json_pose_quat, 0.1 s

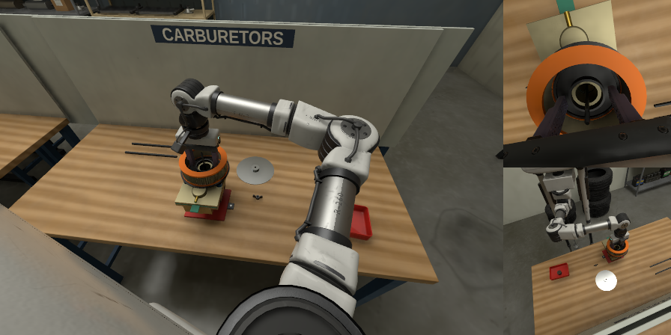R 586 366 170, 0 1 -100, -32 95 1, 64. Base. Head 26 47. Camera 242 35 635, 61 30 -73, 44 -90 0
{"arm": {"position": [0.586, 0.366, 0.170], "rotation": [0.001, 0.161, -0.987, -0.006], "gripper": 0.064}, "base": [0.000, 0.000, 0.000], "head": [0.450, 0.819]}

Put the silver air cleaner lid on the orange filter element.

{"arm": {"position": [0.586, 0.366, 0.206], "rotation": [0.000, 0.161, -0.987, -0.007]}, "head": [0.453, 0.819]}
